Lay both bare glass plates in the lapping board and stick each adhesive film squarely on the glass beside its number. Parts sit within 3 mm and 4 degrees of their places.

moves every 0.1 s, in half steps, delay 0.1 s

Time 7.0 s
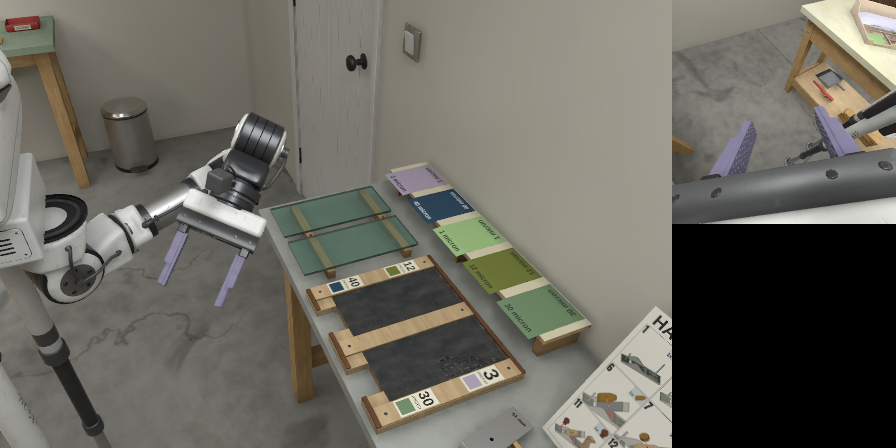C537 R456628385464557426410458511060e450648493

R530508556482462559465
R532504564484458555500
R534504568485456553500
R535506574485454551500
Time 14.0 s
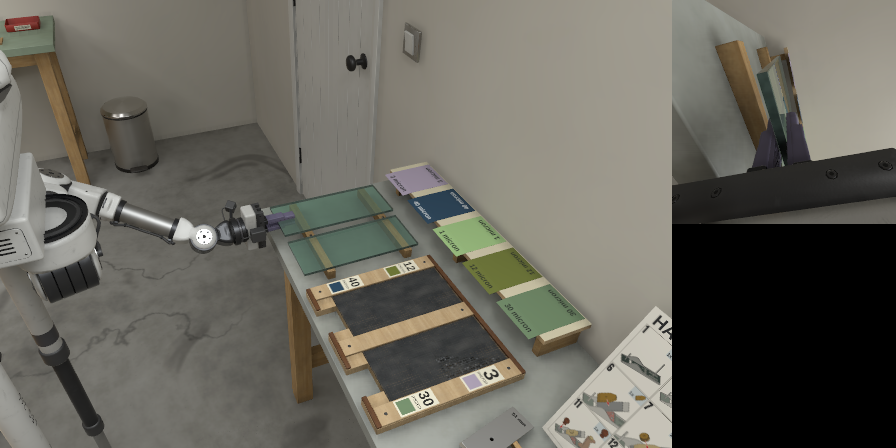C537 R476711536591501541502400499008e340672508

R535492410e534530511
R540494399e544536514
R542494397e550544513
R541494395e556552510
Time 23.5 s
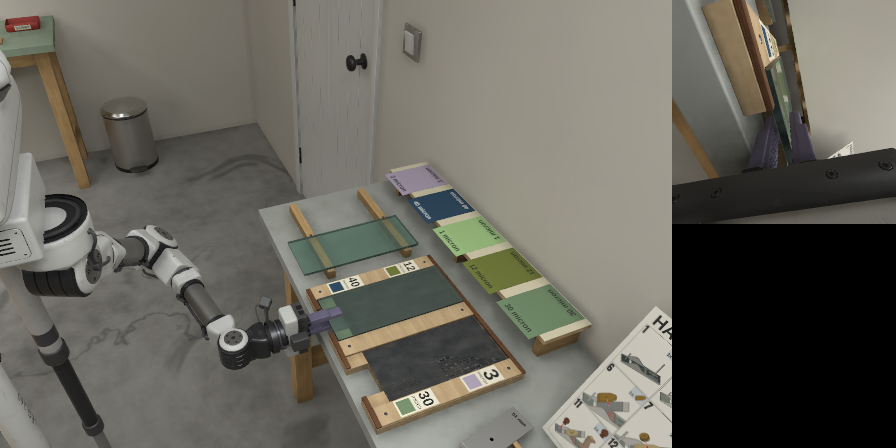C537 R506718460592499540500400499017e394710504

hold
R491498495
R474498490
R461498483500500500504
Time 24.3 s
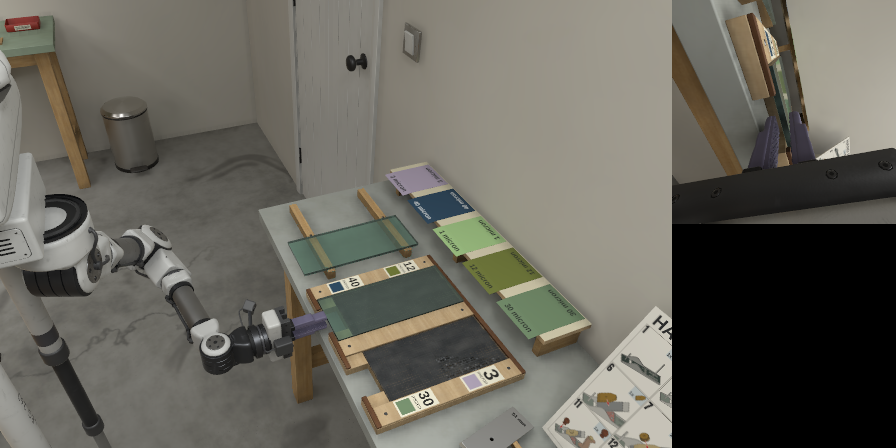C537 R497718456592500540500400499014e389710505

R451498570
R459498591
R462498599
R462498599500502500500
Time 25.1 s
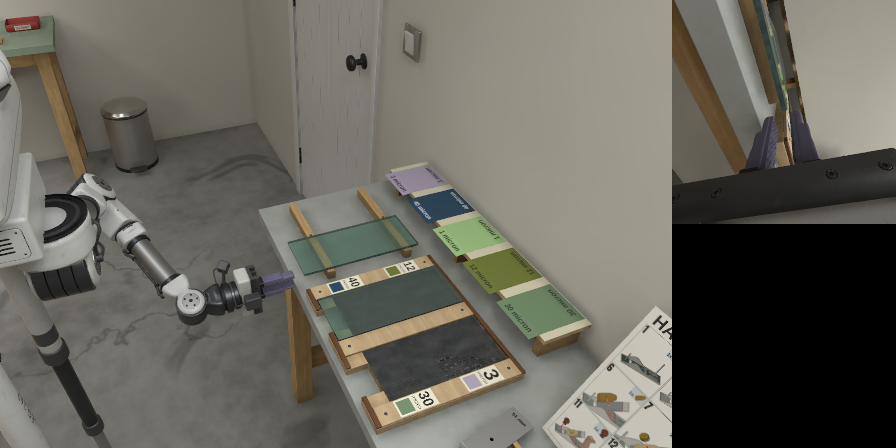C537 R478717489592500539500400499018e358679515

R479498553
R487500534
hold
hold
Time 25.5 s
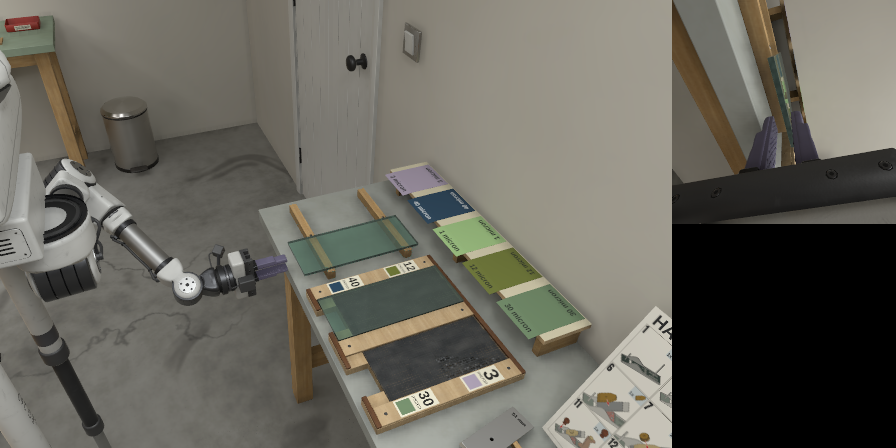C537 R473717501592500539500400499018e351670514

hold
hold
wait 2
R515498506
R530498514
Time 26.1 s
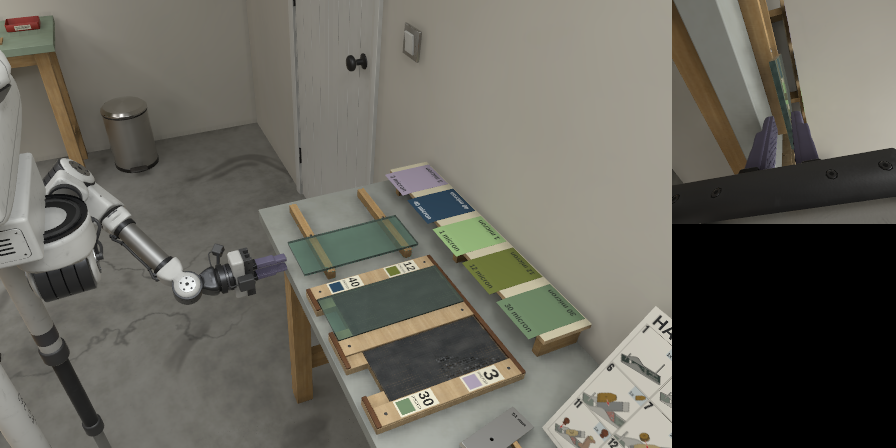C537 R473717501592500539500400499018e351670514

R541500518
R543502518
R543500518
R543500518e538504511
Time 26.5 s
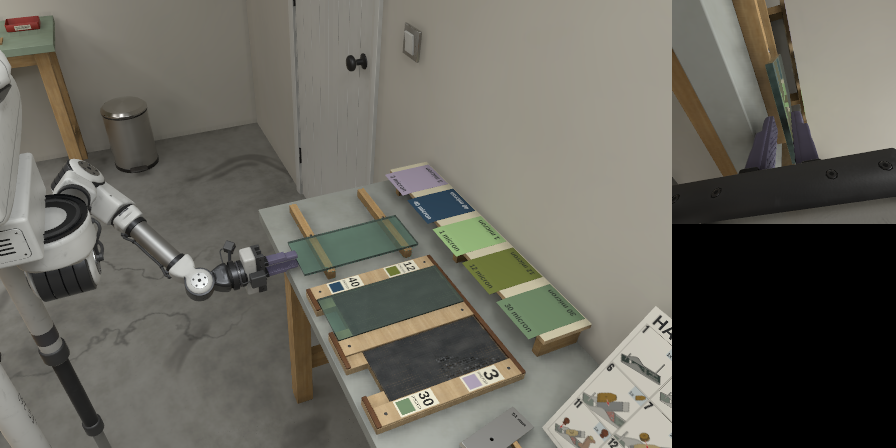C537 R481717504592500539500400499018e356672516

R539500517e536498511
R532500514
R519500507
hold
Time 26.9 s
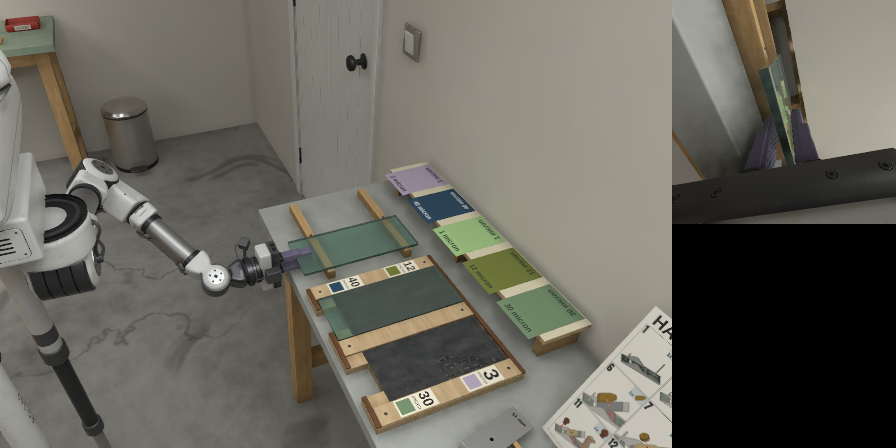C537 R489717508592500539500400499018e363672518

R500500500
R500500500500500500482
hold
R500500500
hold
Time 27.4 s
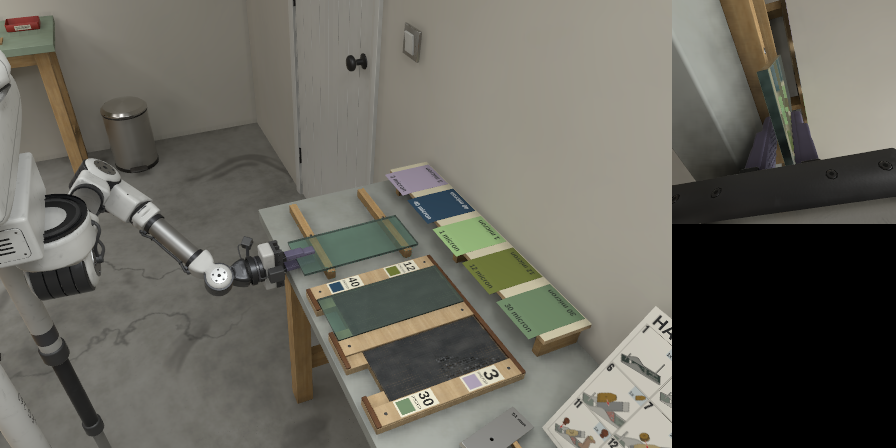C537 R490717508592500539500400499011e364673518

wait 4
R498496500
R498492498
R499482492502500498500
R500476486
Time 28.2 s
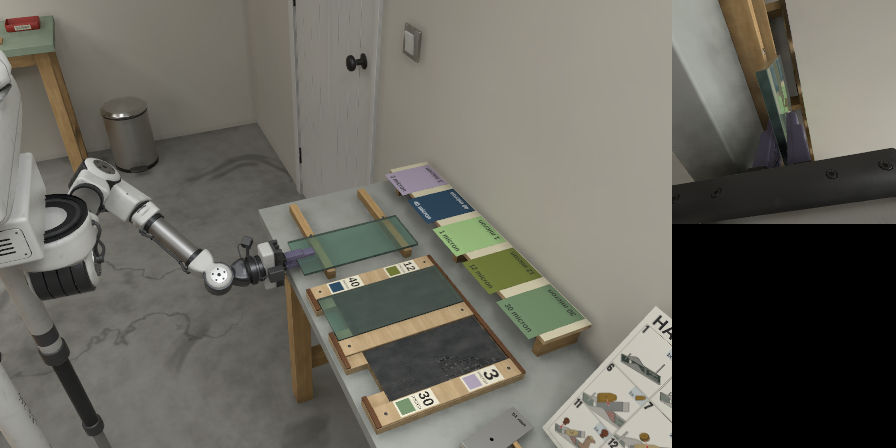C537 R490717508592500539501400499008e364672518

R506472473503502493500
R512470460
R520474443
R526482430503500492500e551542501
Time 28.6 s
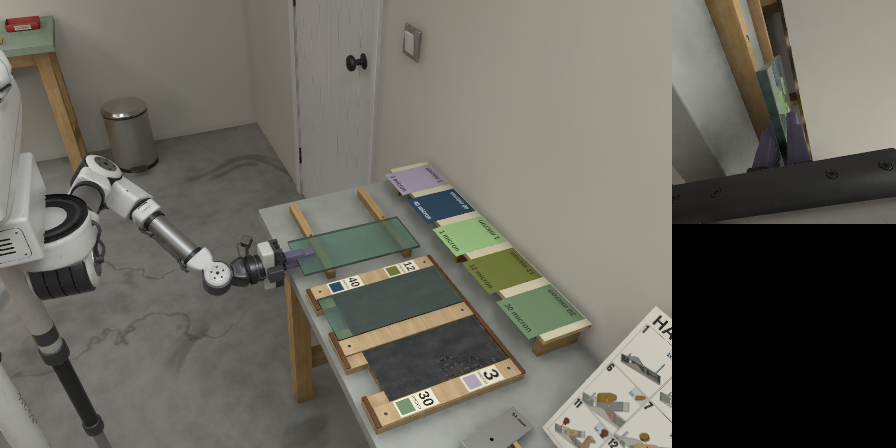C537 R491713503592501539502400499008e366671519

R534490414e566556498
R537494406e578564493
R538496400e583566488
R540494399503504492500
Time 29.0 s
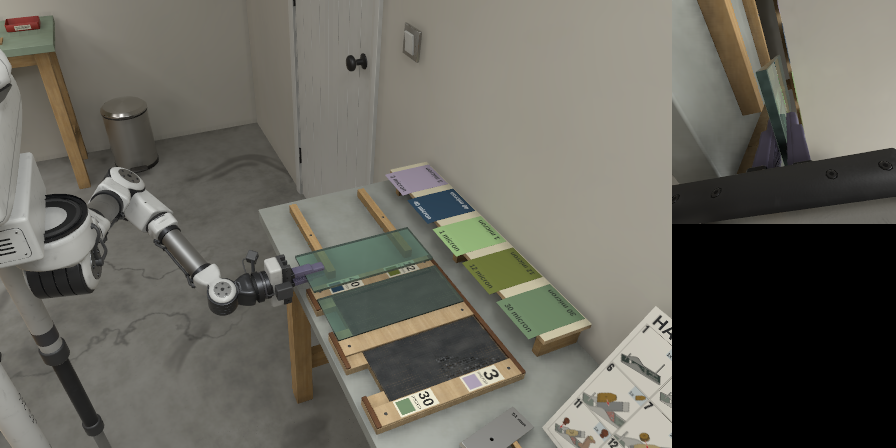C537 R497711487592501540501400499008e379680519

R540494399505504491500
R540496399505502491500
R540496397503502492500e596564454
R540496397e597556447
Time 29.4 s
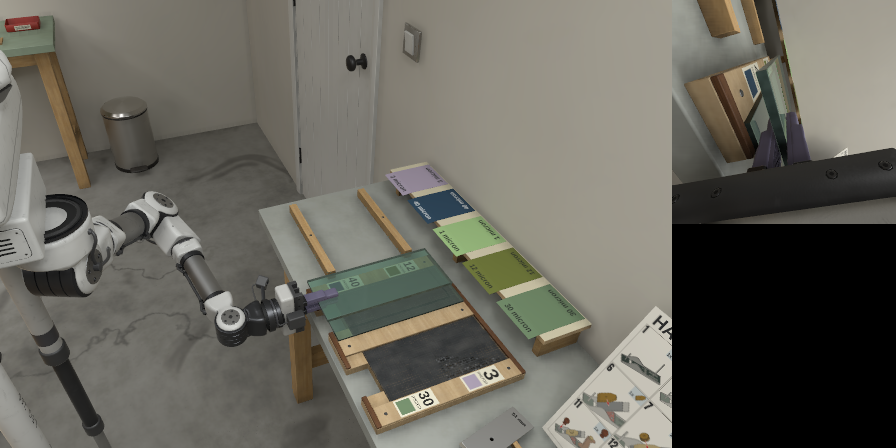C537 R505711466592499540499400498008e397695513

R538494398e593550442
R538494400e585550433
R538496401e583542429
R537496406e576536426
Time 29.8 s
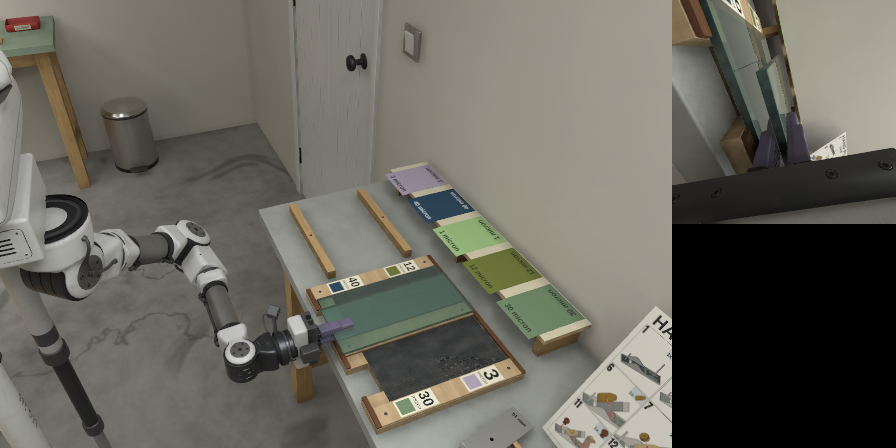C537 R513712445592498540499400498008e417706501

R532498415e567528432
R528500425503502495500e556522437
R520504445e541514450
R514506460503500495500e529508463
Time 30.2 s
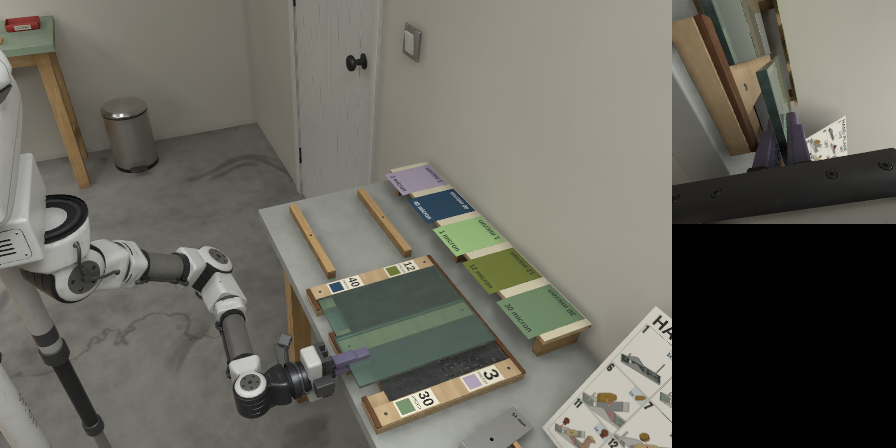C537 R520713427592499539499400498008e430713487

R507504479503500495500e519502477
R505500489
hold
hold
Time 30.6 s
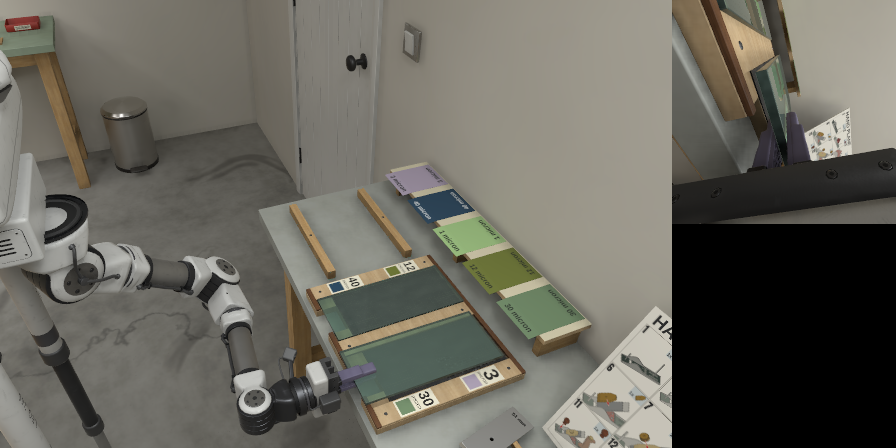C537 R523715421592500539501400498008e434715481

R498494500503498493500
hold
hold
hold
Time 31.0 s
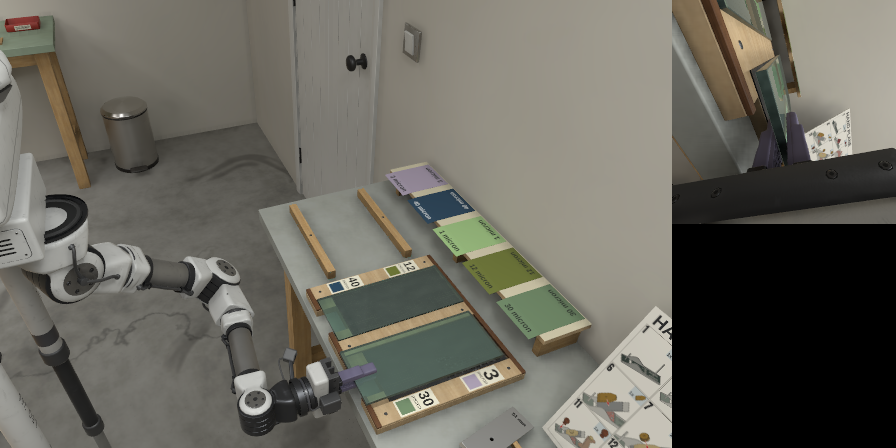C537 R523714421592500540501400498008e434715481

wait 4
R500496498
R500498498505498495500
R500500500504498497500
hold
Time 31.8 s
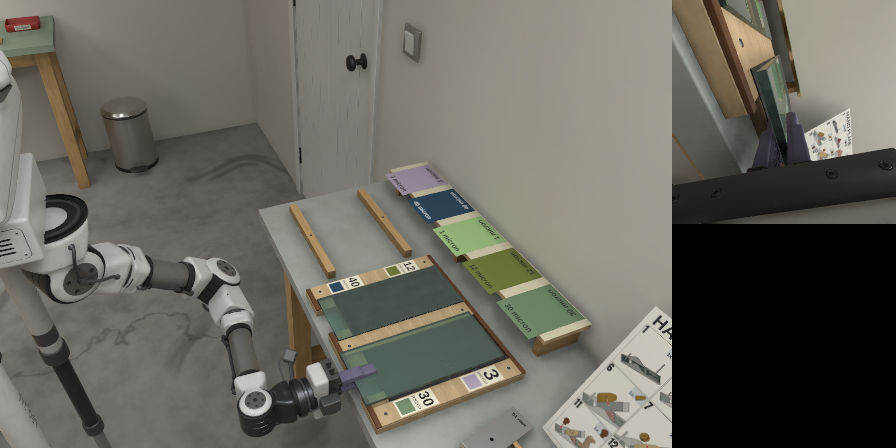C537 R523715420592500540501400497008e435715481

R498498500503500495500
hold
R500498498503502493500
hold
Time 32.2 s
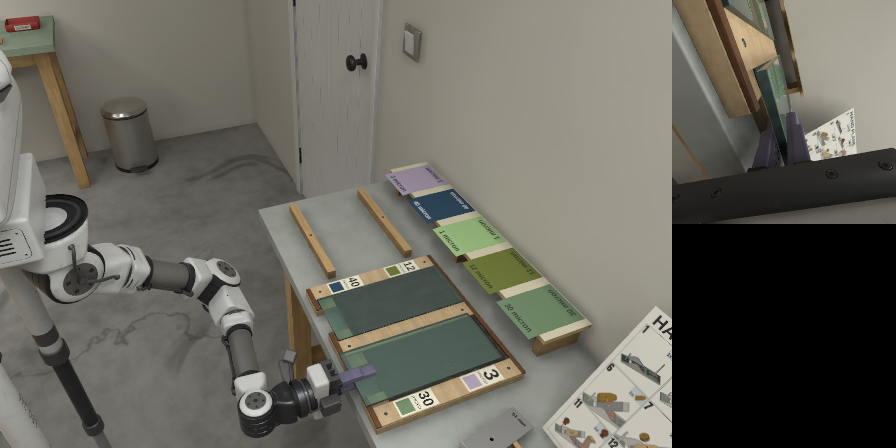C537 R522716420591502541503400497008e435715480

R500496500503502493500
R500496500503502493500
R500496500501502494500
R500496500499502494500
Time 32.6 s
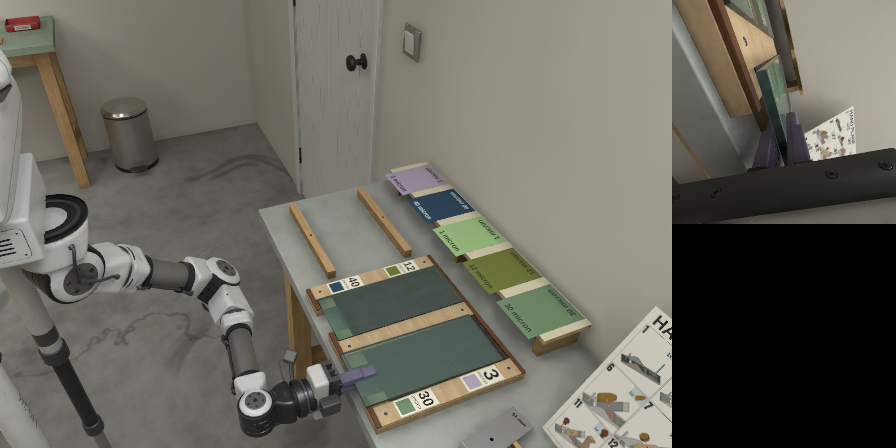C537 R523716420592501539503400497008e434715481

R500498500499502494500
R500500500499500492500
hold
R500498500
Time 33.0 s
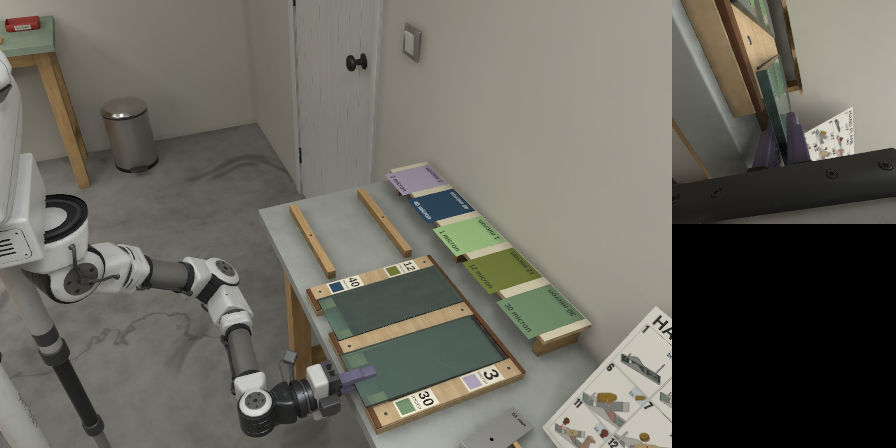C537 R523717420592501539501400499008e434716481

hold
R500500500500500500510
R500500500500498500507
hold
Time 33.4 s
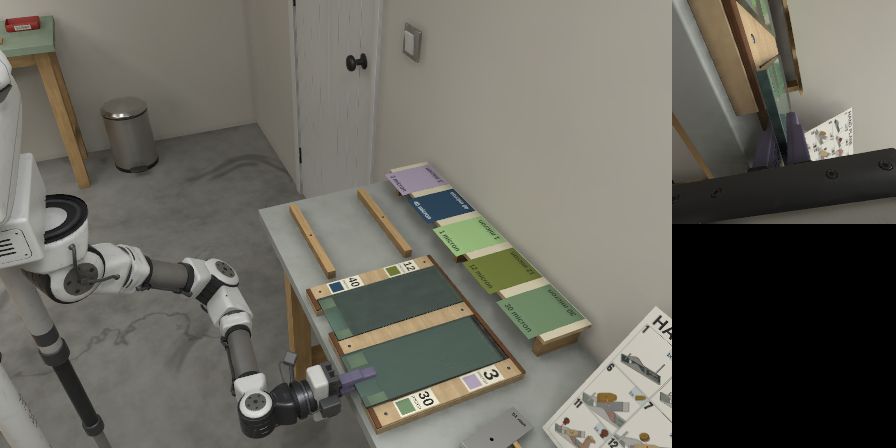C537 R523717420592501539501400500008e434716481

hold
hold
hold
R498502500
R493500497
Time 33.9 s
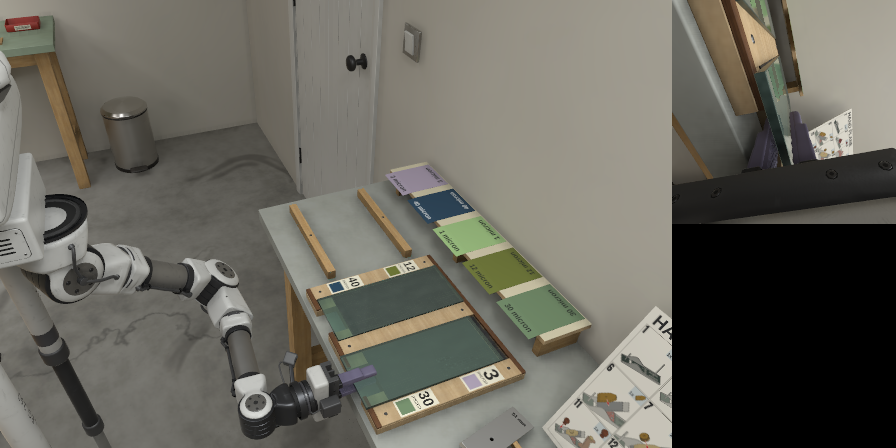C537 R523717420592500540501400499015e434716480

R487500494
R483500492
R485500494
R489500495
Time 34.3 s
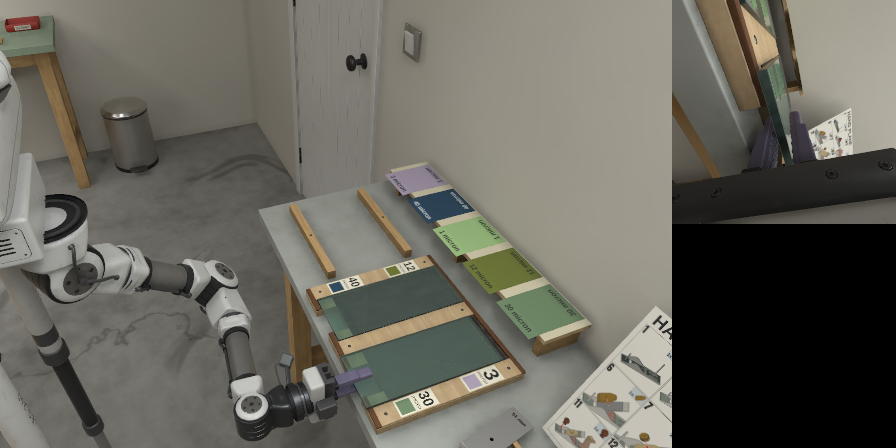C537 R520717419592500540501400499015e433717480

hold
hold
R502500500500500500485
hold
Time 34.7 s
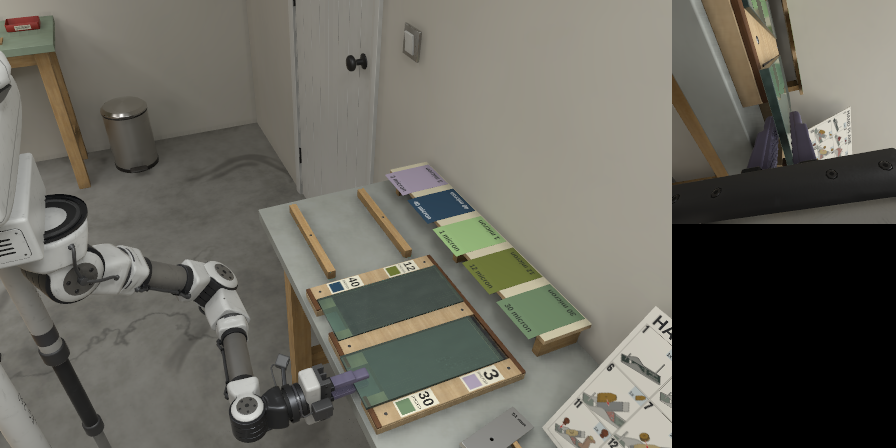C537 R519717419592501540501400499015e433717480

R500500500
hold
hold
R502498502
R505498503
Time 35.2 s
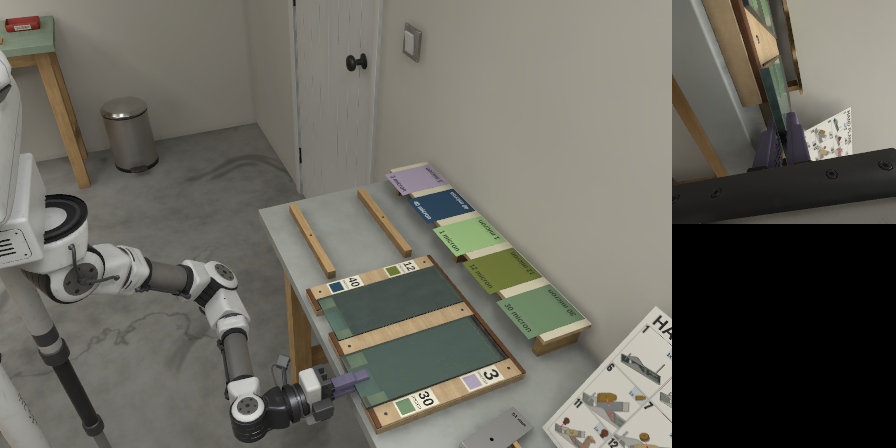C537 R519717419592501540501400499008e433717480

R511498505
R515498506
R515498508
R513498506
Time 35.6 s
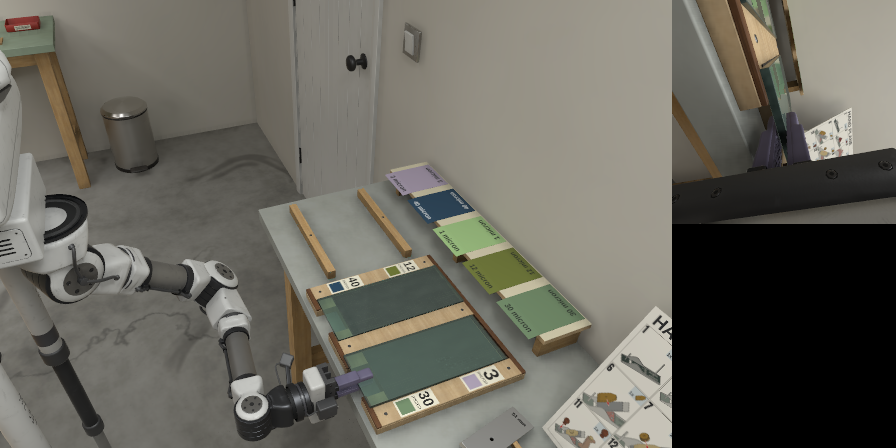C537 R521717420592501540501400499008e433717480

R509500505
R502502502
R500504500502500498500
R500504500
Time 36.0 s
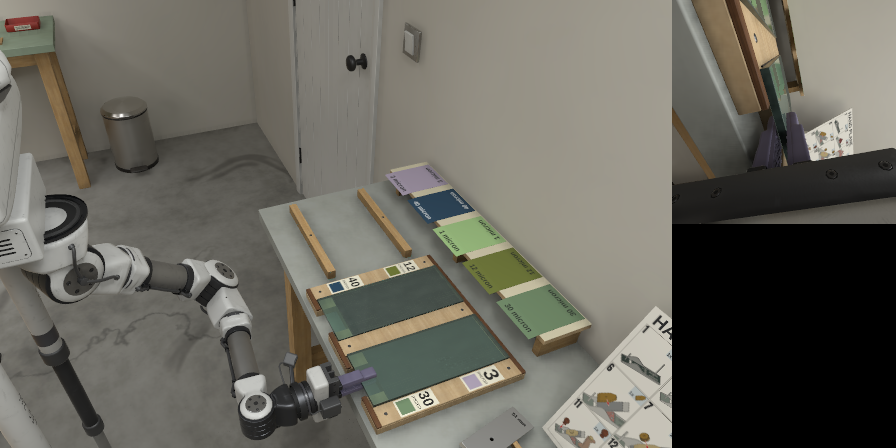C537 R523717420592500540500400499008e433716480

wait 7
R500500500
hold
hold
R500502500500500500510
R500502500500500500506
hold
hold
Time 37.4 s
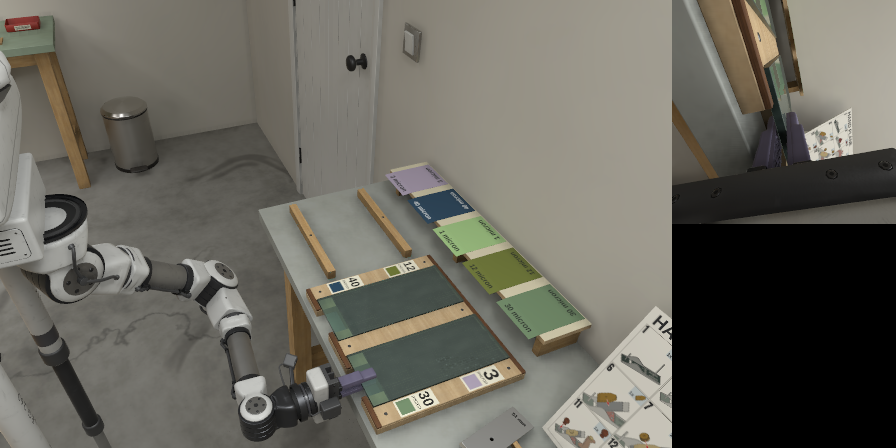C537 R523718420592499540500400499008e433717480

hold
hold
R492500497
R474498490
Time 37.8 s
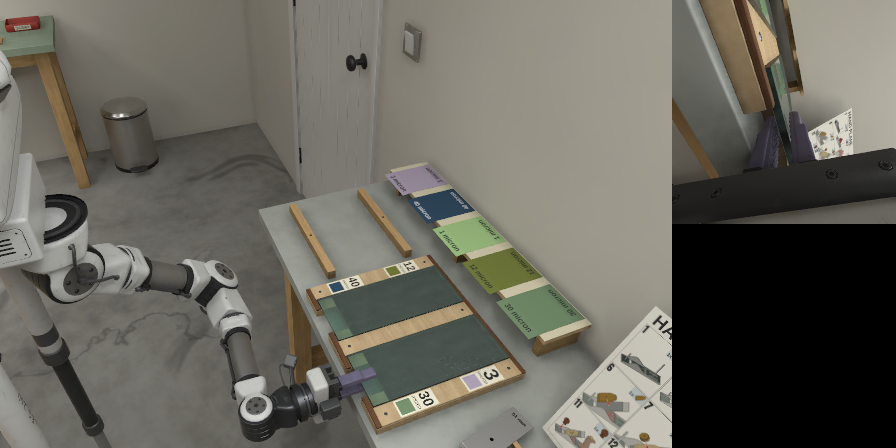C537 R523718420592499540500400499014e433717480

R459496482
R452498479e497506494
R453494481e491512493
R457484482498500502500e478524487
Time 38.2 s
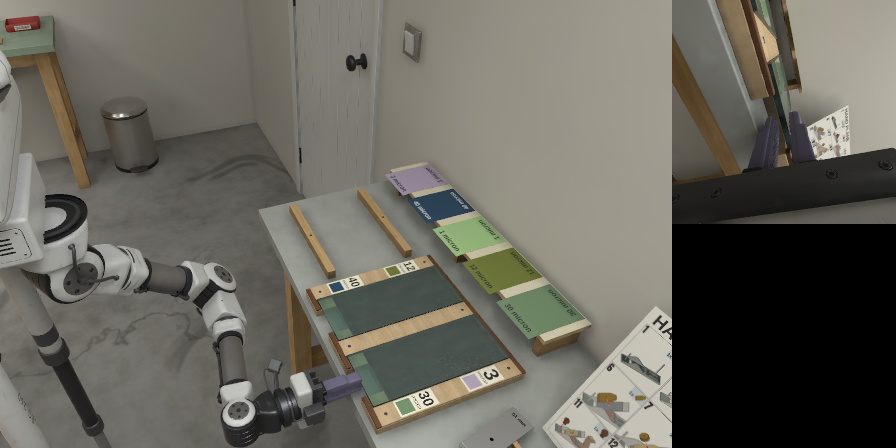C537 R514718417592499540500400499014e432718480

R475464492497500507500e478524489
R497440507497500508500e493506497
R521434533496500513500e502488516
R537442563492500515500
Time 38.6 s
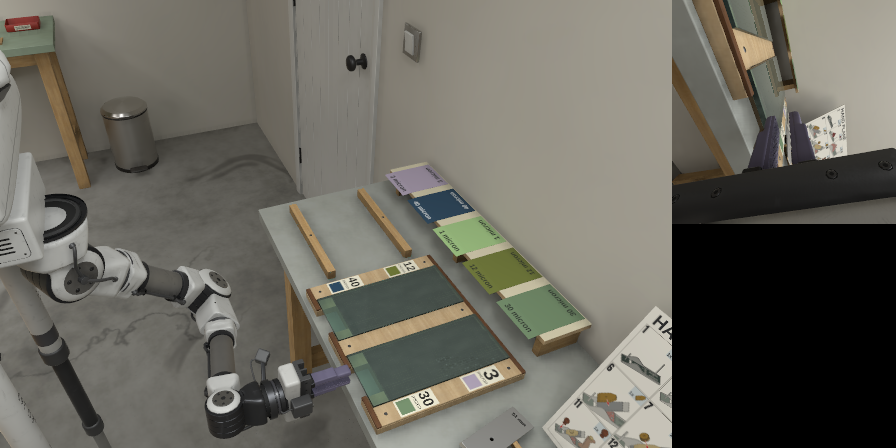C537 R511709416592505539505400501014e429721478

R545454584492500517500
R546462592492502517500
R544470595492502517500
R541478599494500515500
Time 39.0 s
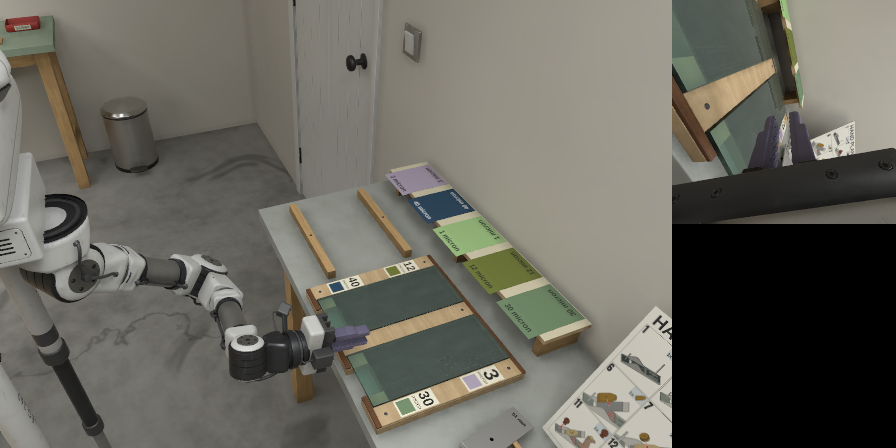C537 R520700434590519539517402506014e427716486

R537486604494500513528
R534492606495500511500
R530498609495500511500e458472546
R526502609495500511500e458470544
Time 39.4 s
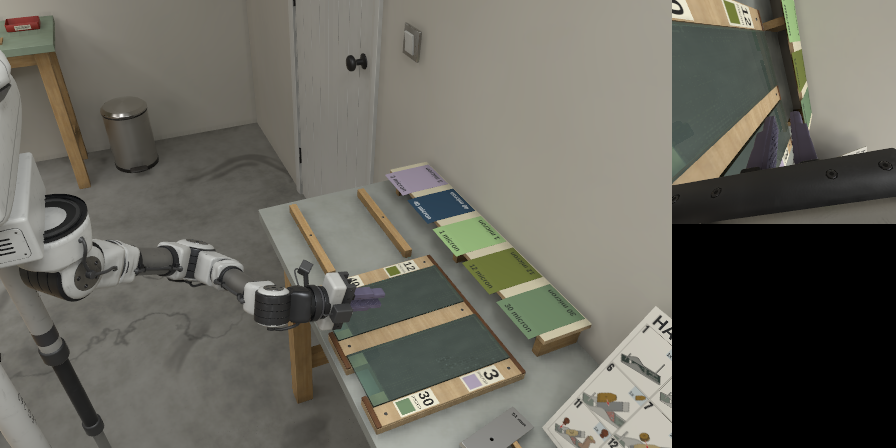C537 R527697455588528538527404510023e419711495

R526504609495500511500
R526504607495500509500
R526506607497500508500
R524506610497500508500
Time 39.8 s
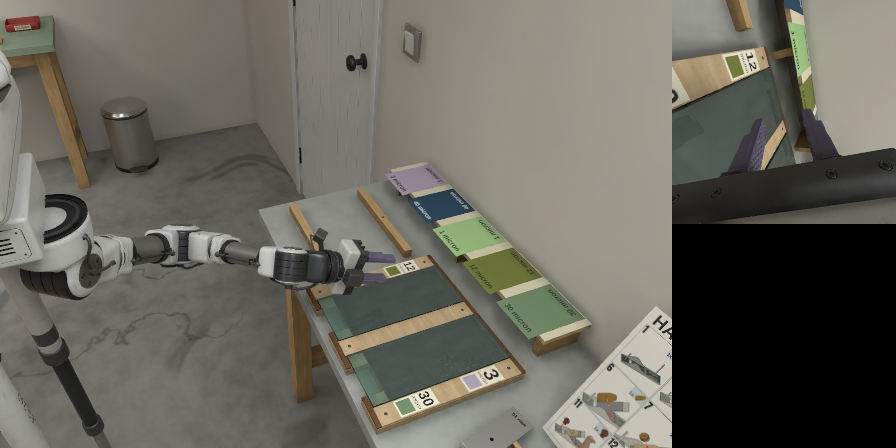C537 R533698478586536537533407513042e412706503

R526504609495500509500
R526504607495500509500e484458529
R526504607495500511500e494456525
R524504610497500510500e497456523
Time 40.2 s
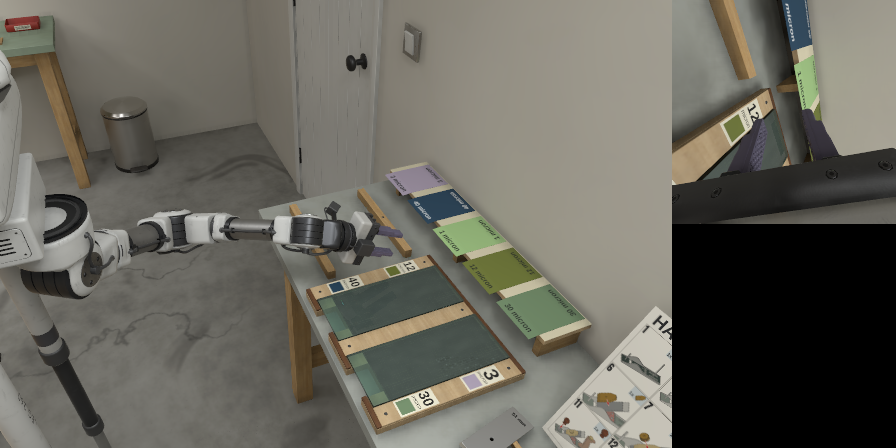C537 R538699501583543536539410516042e407699509

R526504607497500508500
R526504609495500509500
R529508603495500509500
R534512592497500508500
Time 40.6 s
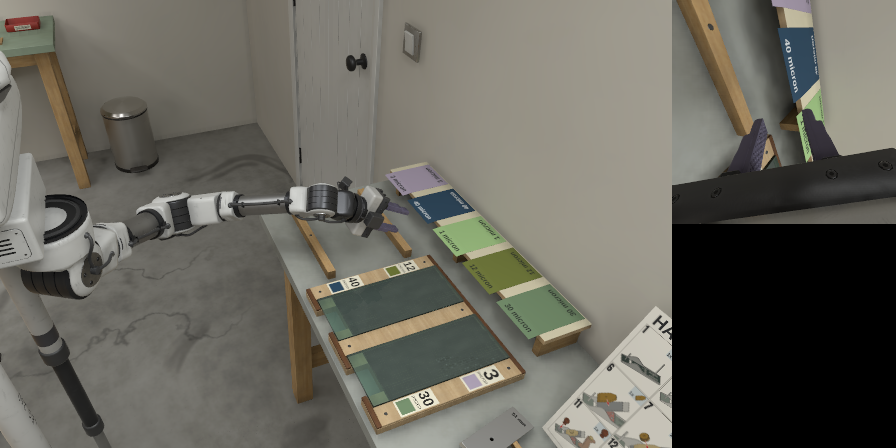C537 R544700524580549534546413519042e408690513

R536520570
R537522543
R527518520
R515508506500500500500
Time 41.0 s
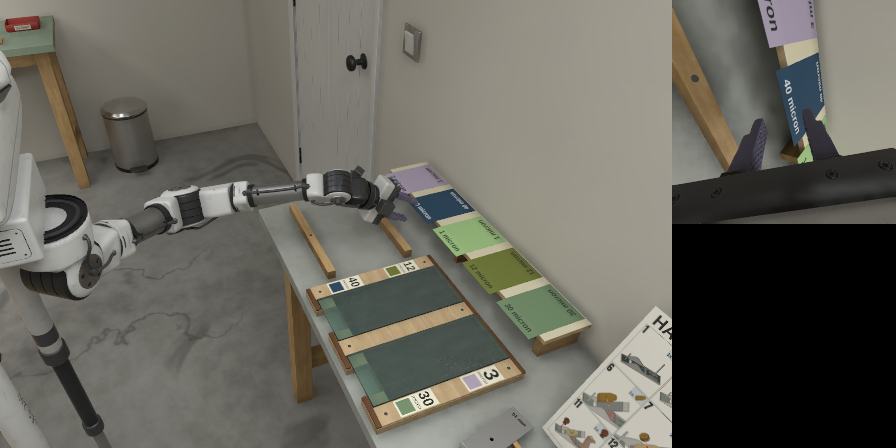C537 R551704537578552534548415519042e414685512

R504502499
hold
hold
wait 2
R515498504
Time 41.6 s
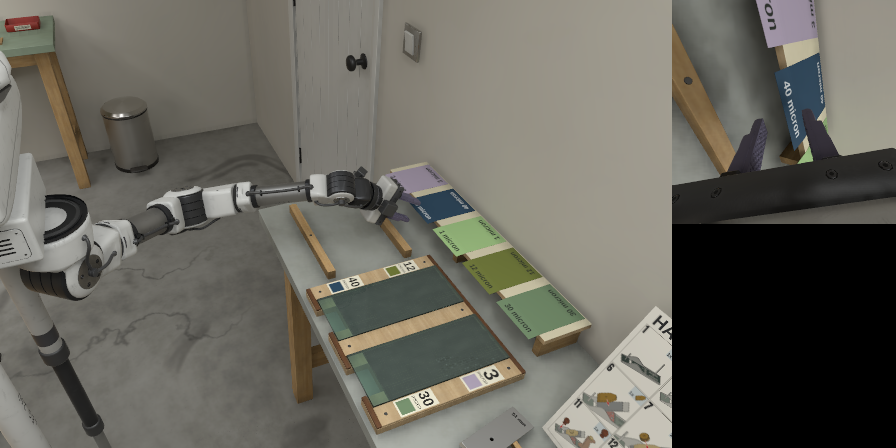C537 R552704537578552534548415520042e416685512

R528498510
R534496511
R532498510
R521500507e521484495
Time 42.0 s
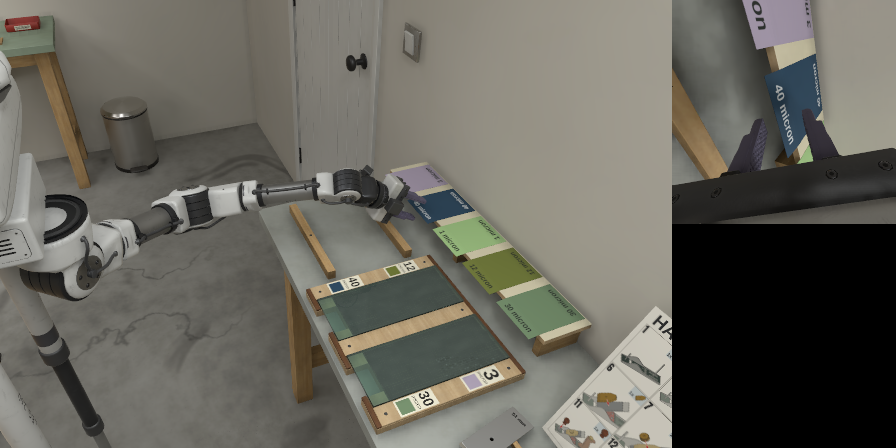C537 R556704539578552534549415520042e421683510

R511502505
hold
R502502500
R500500500500500500460
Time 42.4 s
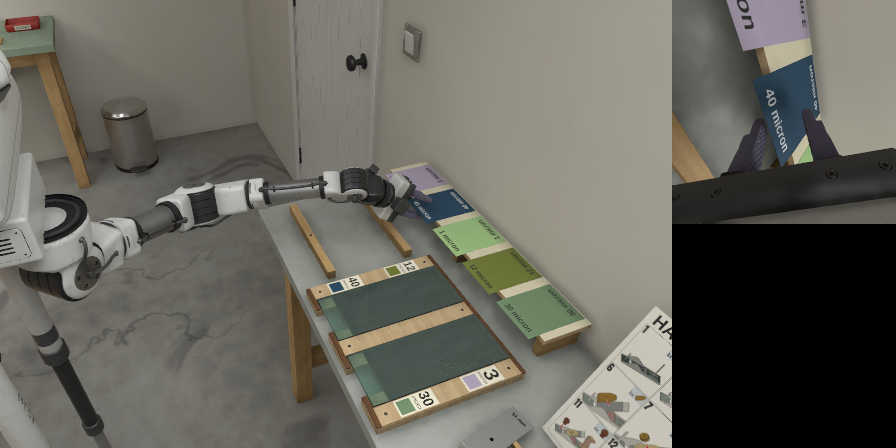C537 R559704540578552534548415519042e424681510

R500500500500500500460
R500500500500500500460
hold
R500500500500500500462
hold
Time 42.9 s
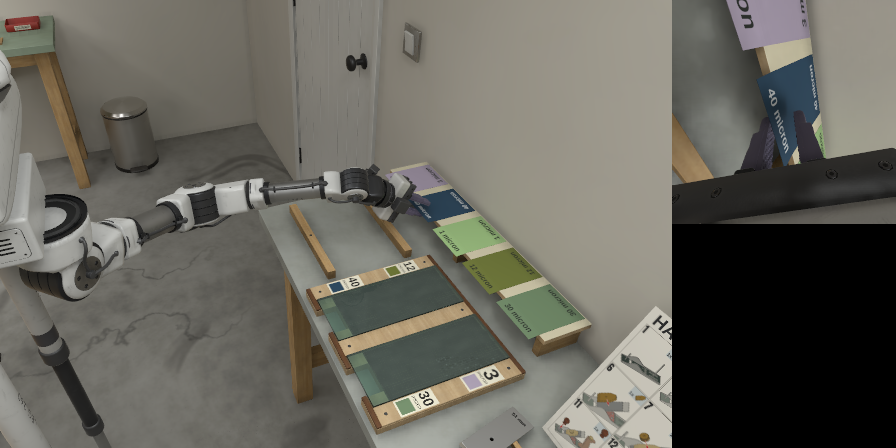C537 R560704540578552534549415519017e424681510

hold
hold
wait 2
R502488502
R507474503
